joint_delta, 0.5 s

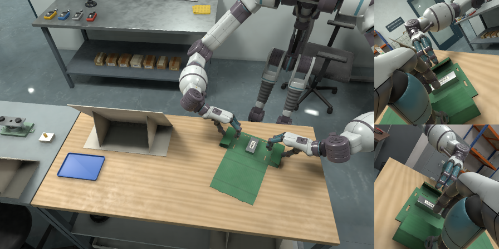R joints 40 35 -29 90 -81 75 110, 630 -128 57, 0 40 -92, -1 92 40, 49, tips 21 24 153, 30 93 155, 6 93 154. L joints 56 47 -59 91 118 -56 -75, 629 106 58, 0 -40 -91, 0 91 -40, 49, tips 21 -24 153, 29 -93 155, 6 -93 154. Torso joints 545. Base. Camera 1416 72 1042, -57 -32 -76, -46 89 -3

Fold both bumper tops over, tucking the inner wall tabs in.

R498489513507528494504499t500502501i500500499m500500500 L488490525506531502490501t499500500i500500500m500500500
